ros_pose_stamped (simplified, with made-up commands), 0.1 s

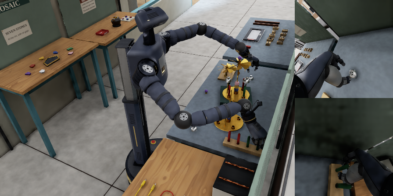R 686 -335 67, 0 0 -100, 75 -66 0, 25, tips 15 26 124, 23 66 126, 6 67 125, -10 40 66, -22 39 60. L 676 401 80, 0 0 -100, -87 -49 0, 23, tips 15 -21 125, 15 -73 126, 7 -44 74, -10 -41 66, -21 -40 59. Base. Camera 503 -1385 1103, -28 76 -58, 96 27 -11
right_pose: {position: {x: 0.6856, y: -0.3347, z: 0.0674}, orientation: {x: 0.910, y: 0.415, z: 0.001, w: 0.000}}
right_gripper: {position: 0.0253}
right_thumb: {thumb_x: 0.0153, thumb_y: 0.0265, thumb_z: 0.1244}
right_index: {index_x: 0.0235, index_y: 0.0660, index_z: 0.1257}
right_middle: {middle_x: 0.0062, middle_y: 0.0675, middle_z: 0.1254}
right_ring: {ring_x: -0.0100, ring_y: 0.0404, ring_z: 0.0661}
right_little: {little_x: -0.0215, little_y: 0.0392, little_z: 0.0596}
left_pose: {position: {x: 0.6763, y: 0.4009, z: 0.0803}, orientation: {x: 0.863, y: -0.506, z: 0.002, w: 0.001}}
left_gripper: {position: 0.0230}
left_thumb: {thumb_x: 0.0155, thumb_y: -0.0206, thumb_z: 0.1247}
left_index: {index_x: 0.0154, index_y: -0.0733, index_z: 0.1259}
left_middle: {middle_x: 0.0066, middle_y: -0.0437, middle_z: 0.0737}
left_ring: {ring_x: -0.0097, ring_y: -0.0406, ring_z: 0.0664}
left_little: {little_x: -0.0210, little_y: -0.0395, little_z: 0.0591}
base: {forward: 0.0000, left: 0.0000, turn_left: 0.000}

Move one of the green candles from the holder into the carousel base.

right_pose: {position: {x: 0.6853, y: -0.3340, z: 0.0604}, orientation: {x: 0.910, y: 0.415, z: 0.002, w: 0.001}}
right_gripper: {position: 0.0212}
right_thumb: {thumb_x: 0.0152, thumb_y: 0.0291, thumb_z: 0.1239}
right_index: {index_x: 0.0235, index_y: 0.0645, index_z: 0.1252}
right_middle: {middle_x: 0.0062, middle_y: 0.0653, middle_z: 0.1248}
right_ring: {ring_x: -0.0100, ring_y: 0.0404, ring_z: 0.0647}
right_little: {little_x: -0.0209, little_y: 0.0391, little_z: 0.0591}
left_pose: {position: {x: 0.6762, y: 0.4011, z: 0.0804}, orientation: {x: 0.863, y: -0.506, z: 0.002, w: 0.001}}
left_gripper: {position: 0.0231}
left_thumb: {thumb_x: 0.0156, thumb_y: -0.0213, thumb_z: 0.1247}
left_middle: {middle_x: 0.0066, middle_y: -0.0441, middle_z: 0.0730}
left_ring: {ring_x: -0.0097, ring_y: -0.0407, ring_z: 0.0660}
left_little: {little_x: -0.0208, little_y: -0.0395, little_z: 0.0591}
base: {forward: -0.0001, left: 0.0000, turn_left: 0.000}
